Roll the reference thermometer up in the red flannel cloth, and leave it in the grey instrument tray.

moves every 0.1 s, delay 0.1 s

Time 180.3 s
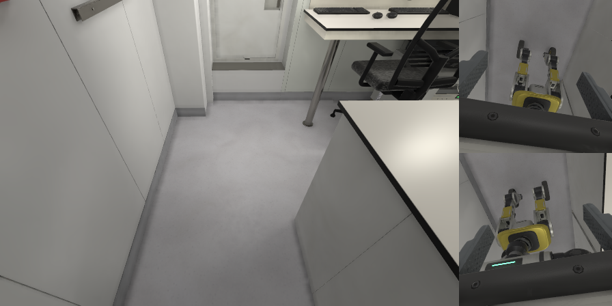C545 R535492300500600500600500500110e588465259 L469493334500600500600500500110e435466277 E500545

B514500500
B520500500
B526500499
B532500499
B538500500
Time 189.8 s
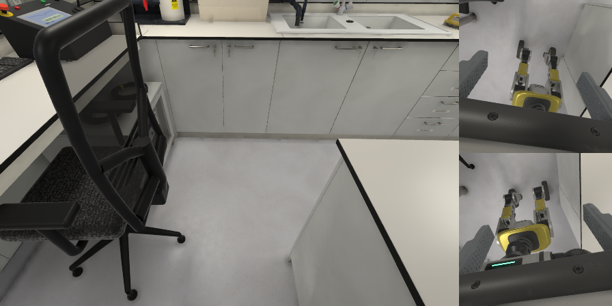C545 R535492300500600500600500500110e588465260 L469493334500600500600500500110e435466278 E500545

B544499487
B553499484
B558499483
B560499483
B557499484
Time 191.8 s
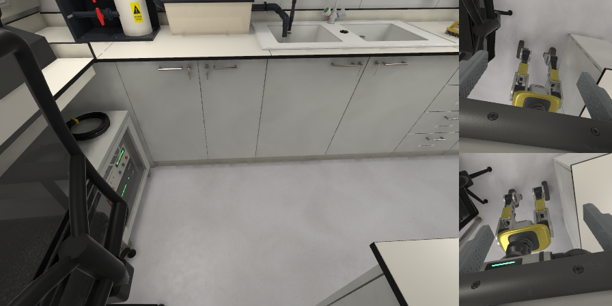C545 R535492300500600500600500500110e588465259 L469493334500600500600500500110e435466277 E500545

B568501507
B569501507
B569500507
B567500506
B564500506
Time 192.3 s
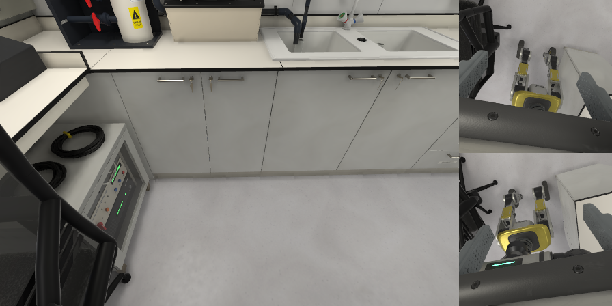C545 R535493300500600500600500500110e588465258 L469493334500600500600500500110e435466277 E500545

B560500506
B556500505
B550501504
B543501504
B536500504
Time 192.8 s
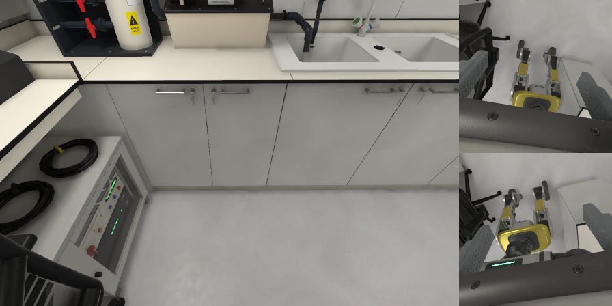C545 R535493300500600500600500500110e588465258 L469493334500600500600500500110e435465276 E500545

B529500503
B520500502
B511500501
B504500499
B503500495
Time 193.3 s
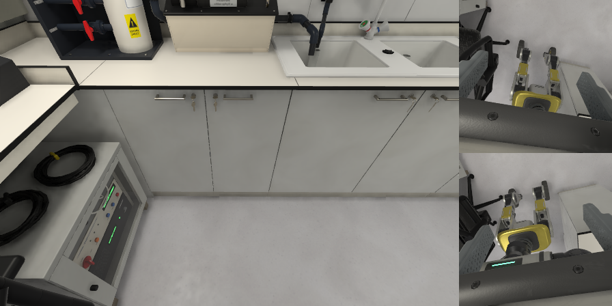C545 R535493300500600500600500500110e588465259 L469493334500600500600500500110e435466277 E500545

B507500489
B513500481
B519499474
B524499468
L502500501 B527499462
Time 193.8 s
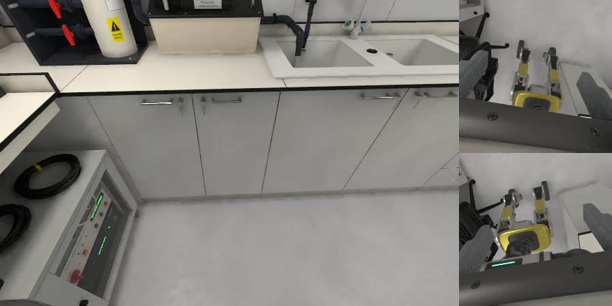C545 R535492300500600500600500500110e588465259 L469493334500600500600500500110e435466277 E500545

B531499456
R501500500 B535499450
B538498444
B542497439
B545497435
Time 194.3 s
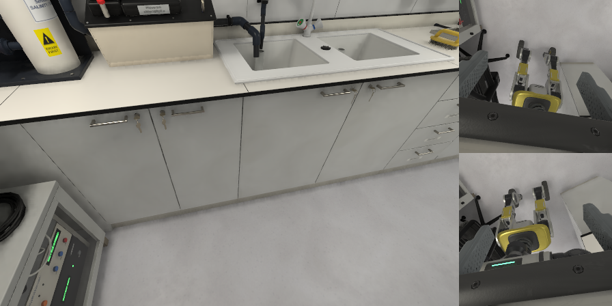C545 R536492300500600500600500500110e589465259 L470493335500600500600500500110e436466277 E500545

B548497431
B550497427
B552496424
B554496422
B555496420
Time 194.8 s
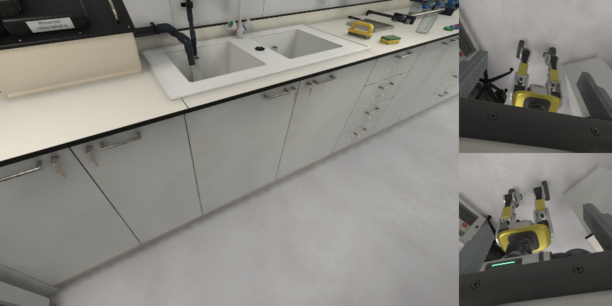C545 R536492300500600500600500500110e589465259 L470493335500600500600500500110e436466277 E500545

B556496418
L501500500 B557496417
B558495417
B557495417
B556496418
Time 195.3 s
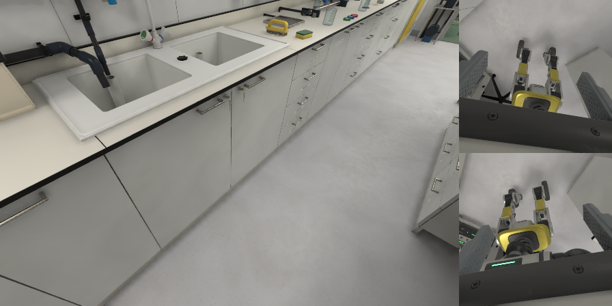C545 R536492300500600500600500500110e589465258 L470493335500600500600500500110e436466277 E500545

R501500499 B555496419
B554496421
B553496424
B551497427
B548497431
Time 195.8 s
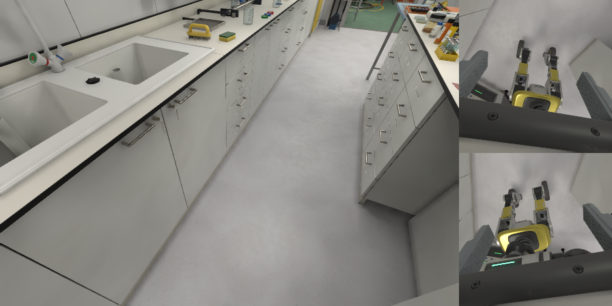C545 R536493300500600500600500500110e588465258 L470493335500600500600500500110e436466277 E500545

B545497435
B542498439
L500500499 B538498444
B534498449
B531499455
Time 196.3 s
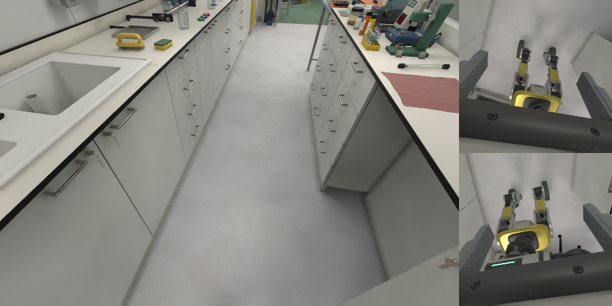C545 R536493300500600500600500500110e589465258 L470493334500600500600500500110e436466277 E500545

B527499461
R499500500 B522499468
B518500474
B513500481
L499500499 B508500488
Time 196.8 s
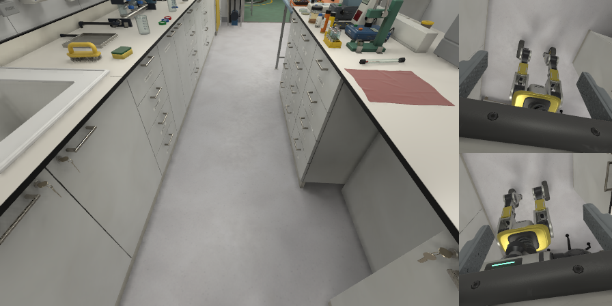C545 R536493300500600500600500500110e588465259 L470493334500600500600500500110e436466277 E500545

L498500499 B504500494
R499499499 L499499499
hold
L500500500
hold
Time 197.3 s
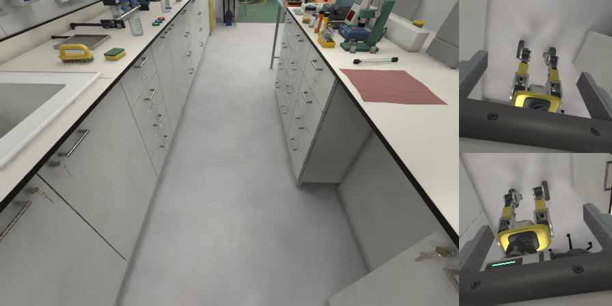C545 R535492300500600500600500500110e588465259 L469493334500600500600500500110e435466277 E500545

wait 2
B502500500
B507500500
B513500500
B519500500
B524500500
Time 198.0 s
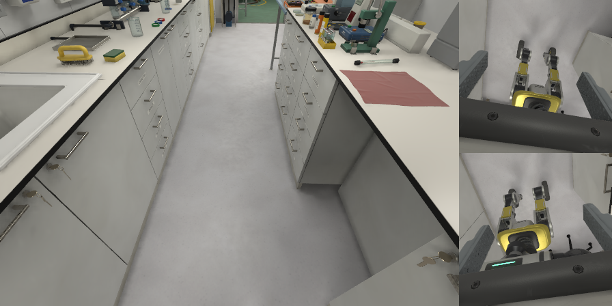C545 R535492300500600500600500500110e588465259 L469493334500600500600500500110e435466277 E500545

B530500500
B535500500
B540500500
B545500500
B549500500
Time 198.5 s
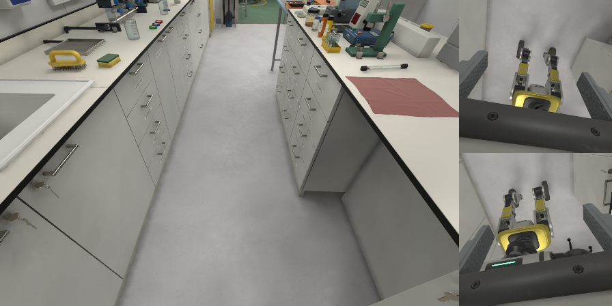C545 R535492300500600500600500500110e588465259 L469493334500600500600500500110e435466277 E500545

B553500500
B557500500
B561500500
B564500500
B566500500
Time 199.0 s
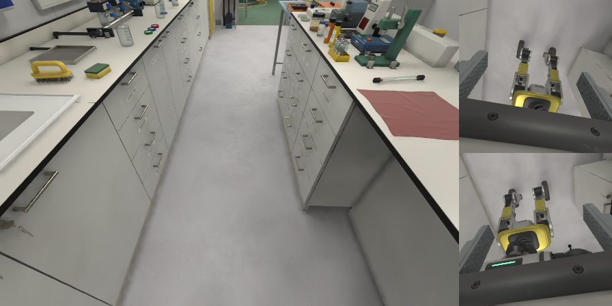C545 R535492300500600500600500500110e588465259 L469493334500600500600500500110e435466277 E500545

B568500500
B570500500
B571500501
B572500501
B573500500
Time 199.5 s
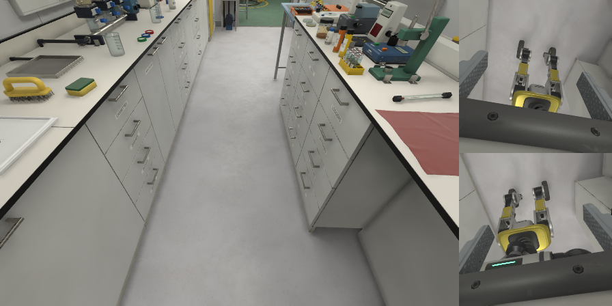C545 R535492300500600500600500500110e588465259 L469493334500600500600500500110e435466277 E500545

B573500500
B572500500
B571500500
B570500500
B568500500
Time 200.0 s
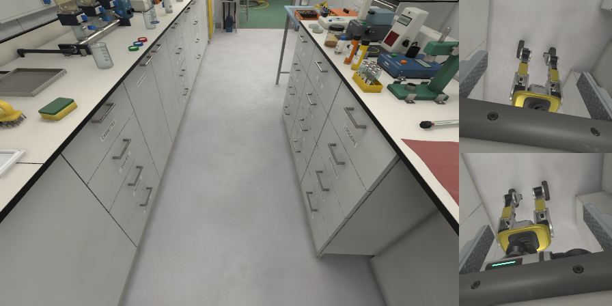C545 R535492300500600500600500500110e588465259 L469493334500600500600500500110e435466277 E500545

B566500500
B563500500
B560500500
B556500500
B552500500
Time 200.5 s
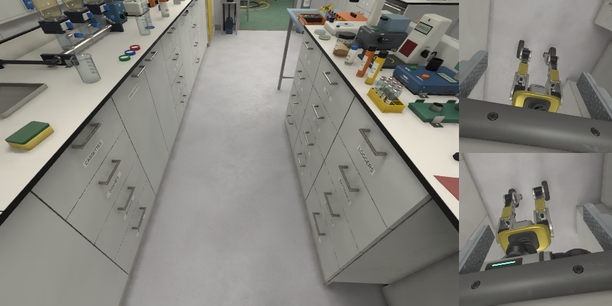C545 R535492300500600500600500500110e588465259 L469493334500600500600500500110e435466277 E500545

B548500500
B543500500
B539500500
B534500500
B528500500
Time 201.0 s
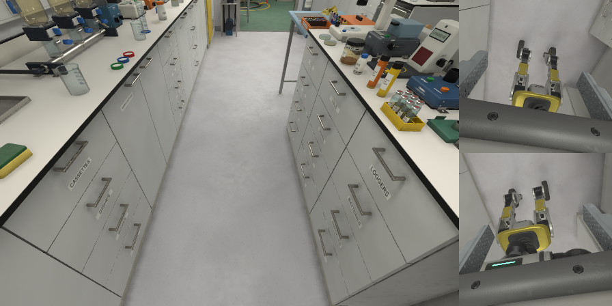C545 R535492300500600500600500500110e588465259 L469493334500600500600500500110e435466277 E500545

B522500500
B517500500
B512500500
B506500500
B502500498
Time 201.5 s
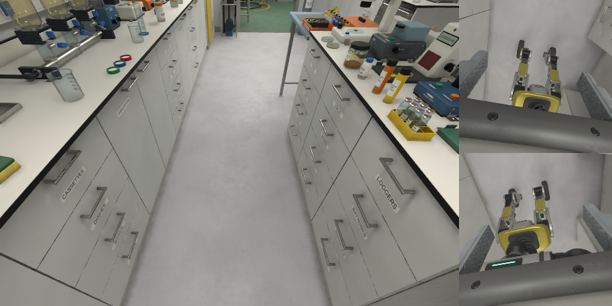C545 R535492300500600500600500500110e588465258 L469493334500600500600500500110e435466276 E500545

B502500494
B504500487
B507500480
B509500473
B511500467
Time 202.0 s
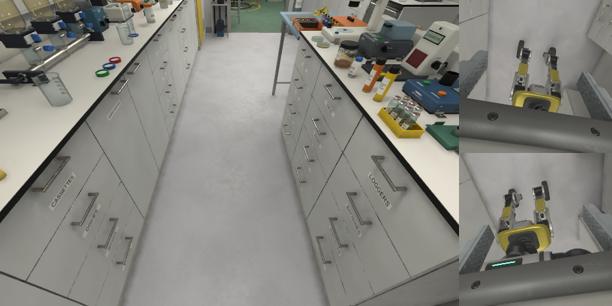C545 R535492300500600500600500500110e588465259 L469493334500600500600500500110e435466277 E500545

L501500500 B513500462
R501500500 B515499456
B516499450
B518499445
L501500500 B519499440
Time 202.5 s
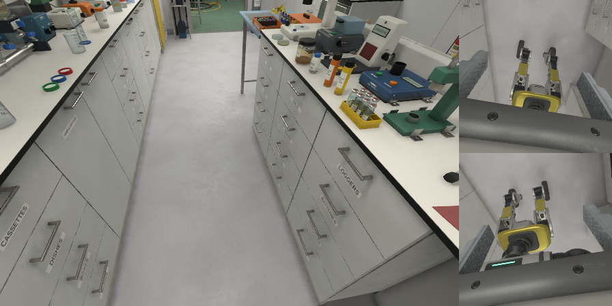C545 R536492300500600500600500500110e588465259 L469493334500600500600500500110e435466277 E500545

B521499436
B522499432
B524498428
B525498424
R501500500 L501500500 B525498422
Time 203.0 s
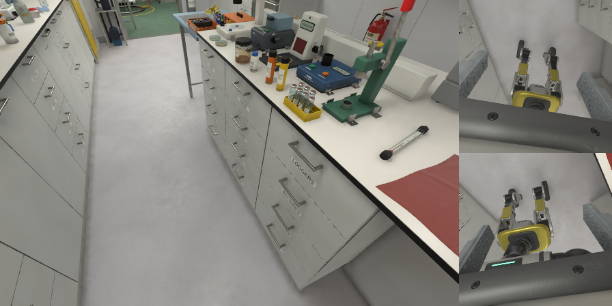C545 R536492300500600500600500500110e588465259 L470493335500600500600500500110e436466277 E500545

B525498420
B526498419
B527498417
B527498417
B527498417
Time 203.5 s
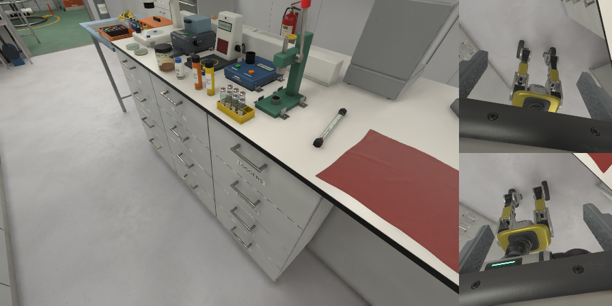C545 R536492300500600500600500500110e588465259 L470493335500600500600500500110e436466277 E500545

B527498417
B527498418
B526498419
B525498421
B525498424
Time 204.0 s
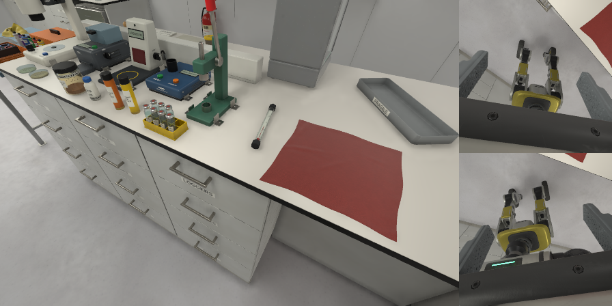C545 R536492300500600500600500500110e588465259 L470493335500600500600500500110e436466277 E500545

B524499428
B522499431
B521499434
B520499439
B519499444
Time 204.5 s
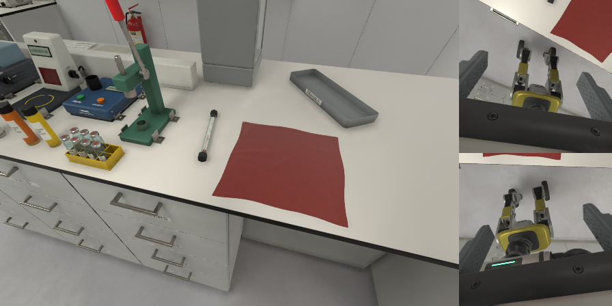C545 R536492300500600500600500500110e588465259 L470493334500600500600500500110e436466277 E500545

B517499449
B515499454
B513499459
B511500465
R499500500 L499500500 B509500472
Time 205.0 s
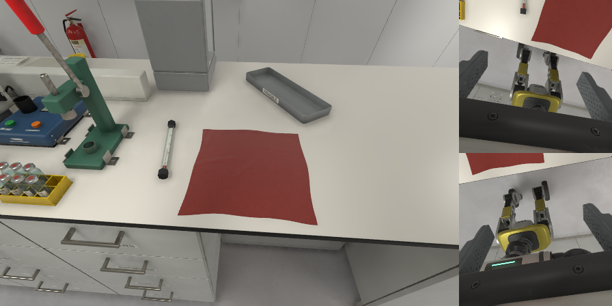C545 R536492300500600500600500500110e588465259 L470493334500600500600500500110e435466277 E500545

B507500479
B505500485
L499500499 B502500491
hold
hold
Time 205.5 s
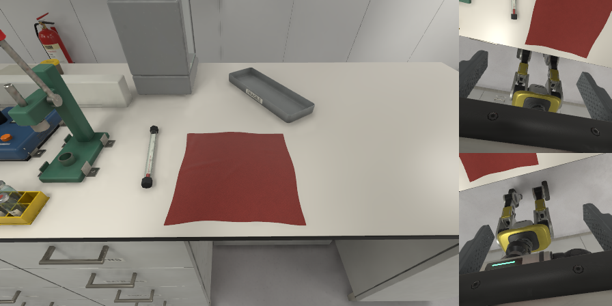C545 R535492300500600500600500500110e588465259 L469494334500600500600500500110e435466277 E500545

hold
hold
L494513506500499500492e489505505
L487528511500498500479e479510508
L481541516500497500500e474514510
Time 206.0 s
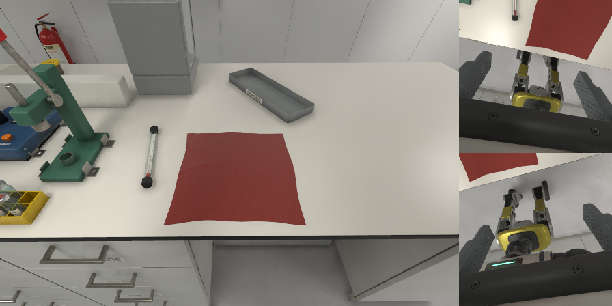C545 R535492300500600500600500500110e588465259 L466499337500600500600500502089e430468279 E500545

L479550519500496500488e472518513
L479556519500496500500
L479559519500496500489e473525516
L479561519500496500500e474530517
L481562518500496500491e478533517
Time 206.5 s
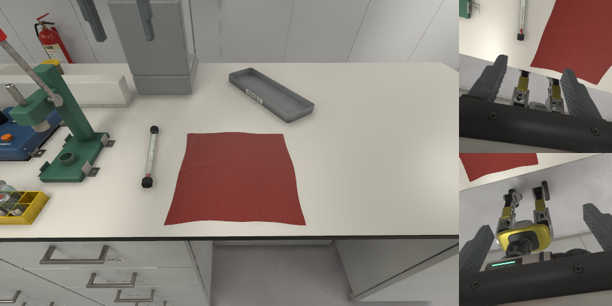C545 R535493300500600500600500500110e588465259 L455530347500600500600500509066e416481287 E500545

L483563516500496500500
L484563514500497500493e484534514
L485563513501497500500
L487562512501498500497
L490556508500498500500
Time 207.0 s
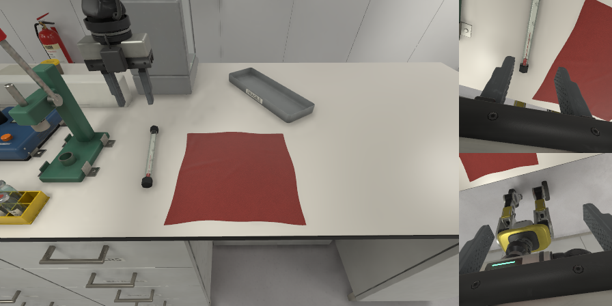C545 R535492300500600500600500500110e588465259 L447565355500600500599500515047e409498295 E500545

L493548506
L496539503
L499529501
L500516500
hold
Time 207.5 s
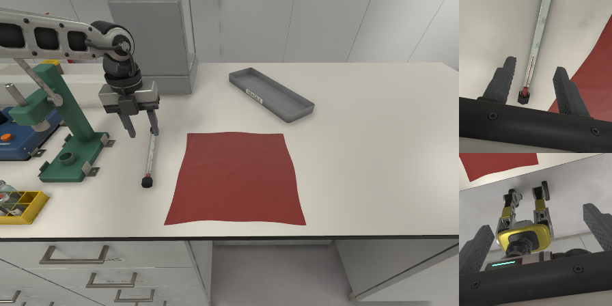C545 R535492300500600500600500500110e588465259 L444584357500600499599500516047e408508298 E500545

hold
hold
hold
L500513501
L500528501500500500496
L500535500
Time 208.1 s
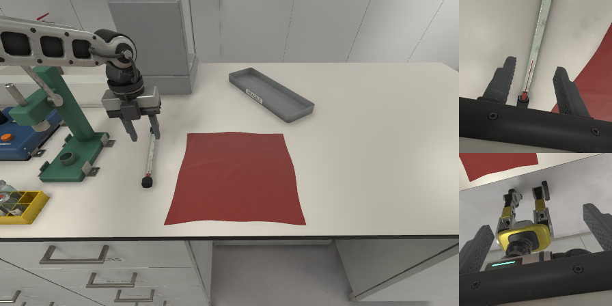C545 R535492300500600500600500500110e588465259 L444590357500600499599500516045e409511299 E500545

L500534500501500500497e498524504
L500527500
L499518500
L500508500500500500500
hold
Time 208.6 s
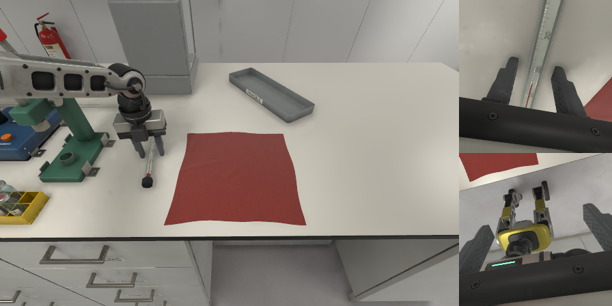C545 R535492300500600500600500500110e588465259 L444602357500600500599500516042e409519301 E500545

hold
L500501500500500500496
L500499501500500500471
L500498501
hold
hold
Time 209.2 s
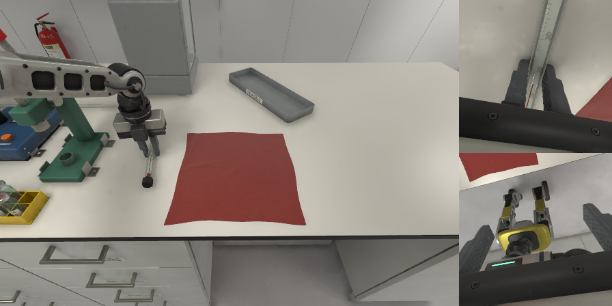C545 R535492300500600500600500500110e588465259 L444602357500600500599500516018e409518301 E500545

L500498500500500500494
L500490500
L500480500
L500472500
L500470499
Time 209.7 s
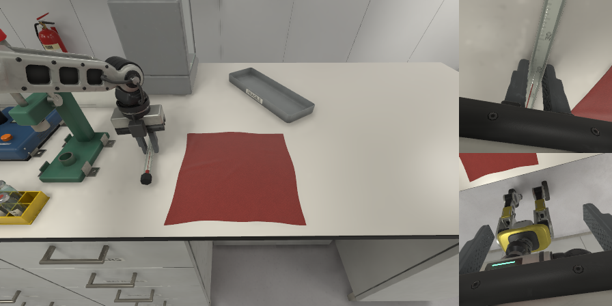C545 R535492300500600500600500500110e588465259 L444596357500600500599500516019e408515300 E500545

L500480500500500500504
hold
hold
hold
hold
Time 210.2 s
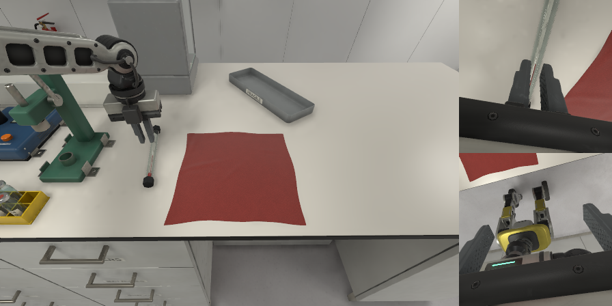C545 R535492300500600500600500500110e588465259 L444589357500600500599500516013e407513299 E500545

L500501500500500500537
L502509500500501500500
L504517500
L503522500500501500492
L501523501500501500488
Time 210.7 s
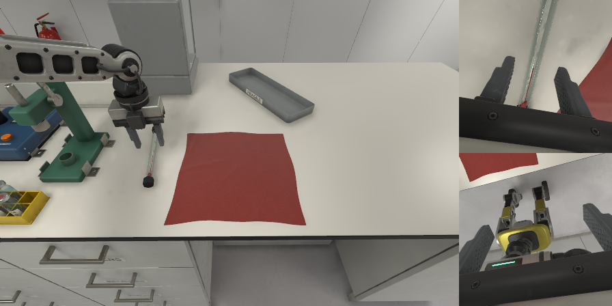C545 R535492300500600500600500500110e588465259 L445595357500600500599500515045e408516300 E500545

L500519501
L500513500
L501506500
hold
L500500500
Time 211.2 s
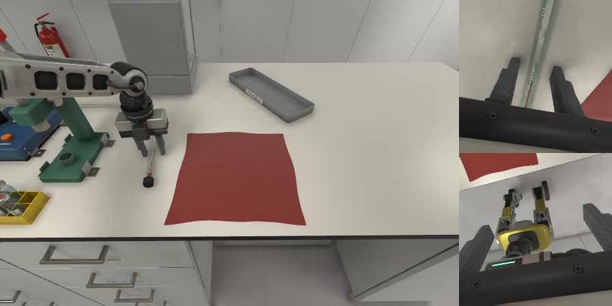C545 R535492300500600500600500500110e588465259 L446601357500600500599500514038e409519301 E500545

L500500500500500500475
hold
hold
hold
L500498500
L500490500500500500494
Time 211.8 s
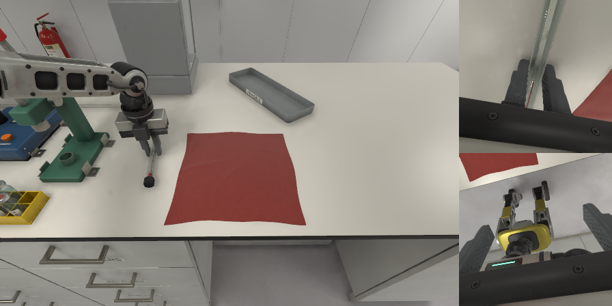C545 R535492300500600500600500500110e588465259 L446601357500600500599500514018e409519301 E500545

L500480500
L500473500
L500470500
L499480500
hold
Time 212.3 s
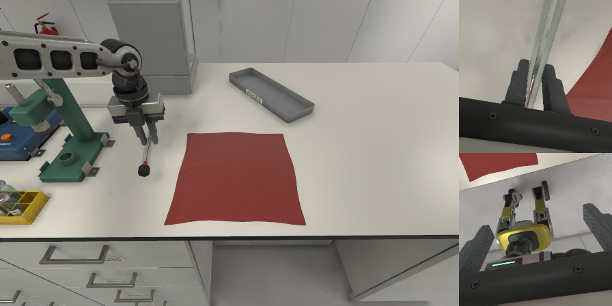C545 R535492300500600500600500500110e588465259 L446589357500600500599500514018e408513299 E500545

L500500500
hold
R501500500500501500494 L502500499500499500500
R503503501500506500500 L511498497500496500500
R506506503500513500491 L521496494500492500500e510493504
R509509504500518500500e508505501 L531495490500488500500e514489505
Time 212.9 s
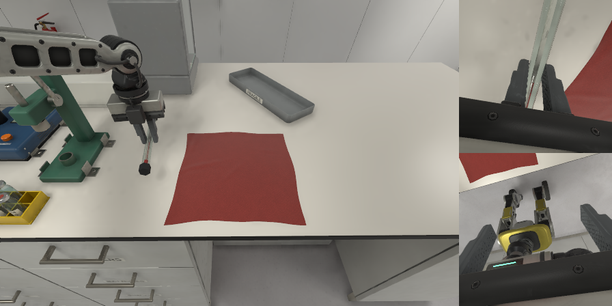C545 R536493300500600500600500493095e589465258 L449588356500600500598500519018e410512300 E500545

R511513504500522500490e512507502 L537495486500484500500
R513518505500525500500e514510502 L538495485500481500500
R513522506500527500490e516512503 L536496483500480500500
R513525506500527500500e517515505 L534497482500478500500
R513527505500527500491e517514503 L533498482500477499500
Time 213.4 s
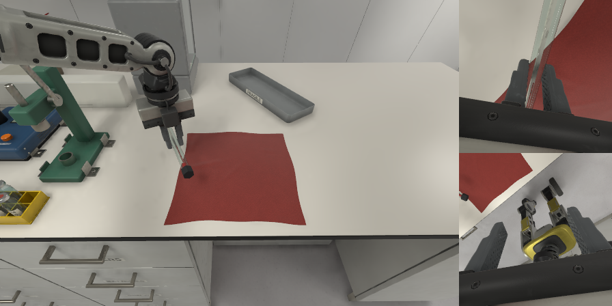C545 R543503303500600500587500450075e597471260 L468586348499600500587500550018e419506303 E500545

R512531505500525500500e516514502 L533499482500476499500
R511533505500524500492e516516504 L531500481500476500500
R511535505500523500500e516518505 L530502480500476500500
R511537504500522500492e516520506 L529503480500475500500
R510539504500521500500 L528505480500475500500
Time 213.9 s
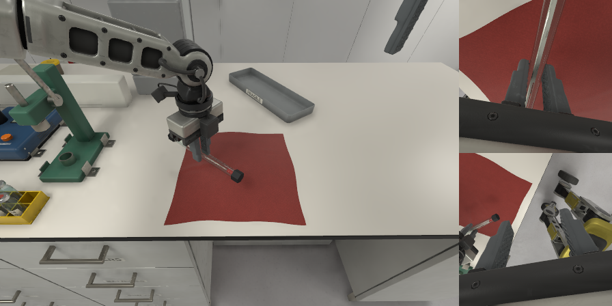C545 R549521306500600500555500416050e606480262 L486586338500600500556500583018e430502304 E500545

R509540504500520500493 L527508480499475499500
R509541504500519500500 L525512480500475499500
R509542504500518500495e512521506 L523516482500476500500
R508541503500517500500 L519519485500481500500
R507539503501515500496 L513522489500486500500
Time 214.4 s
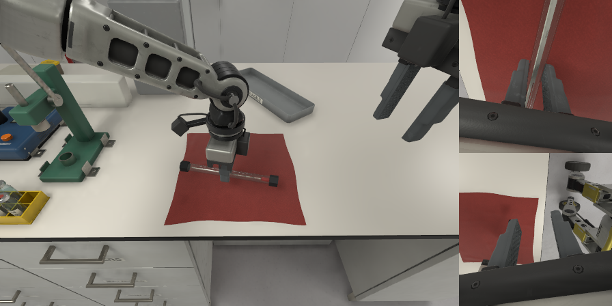C545 R554544308500600499521499402038e612490265 L499593327500600500513500599018e442502306 E500545

R506534503501512500500e507517505 L507520493500491500500
R505529502500510500500e507518506 L503516497500495500522
R504524501500508500500e504514505 L502509499
R503518501500506500500e504512503
R501510500
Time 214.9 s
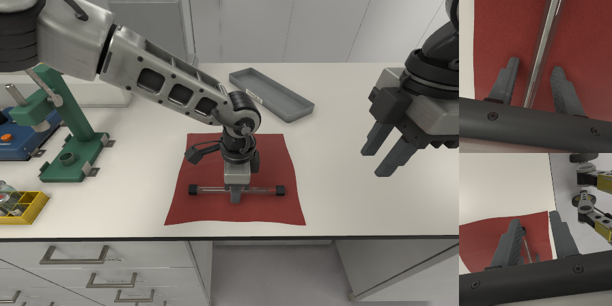C545 R557560309500600500500500400034e615498267 L502601325499600500501500600040e446506306 E500545

R500503500500501500497
R500500500500500500497
hold
hold
hold
R491509500 L496489498
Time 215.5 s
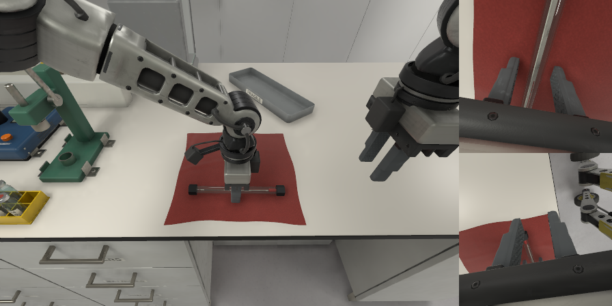C545 R557562309500600500499500400031e615499267 L502601325500600500501500600040e446505307 E500545

R481518500 L491478495500500500497
R471524500 L481474490
R465528500 L470477484
R463531500 L463483480e466477486
R464532499 L461489479500500500496e466479484
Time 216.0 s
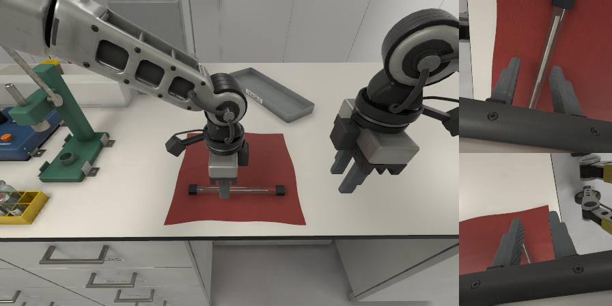C545 R544574309500600499499499400031e604498282 L492590319500600500501500600037e432494301 E500545

R469532499 L464496480e466491487
R475530500 L469502482499500500500e465505492
R484526501 L477509487e471515498
R491522500 L485512492e480517501
R497513500 L493508496e490511501
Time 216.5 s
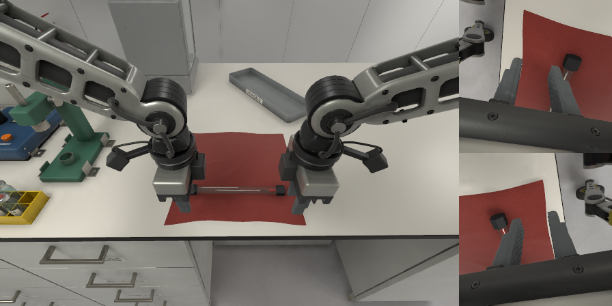C545 R530590309500600499499499400031e592502295 L476591310500600500501500600033e416497298 E500545

hold
L500500499
hold
R500501500 L500502500
R500508501 L500508502
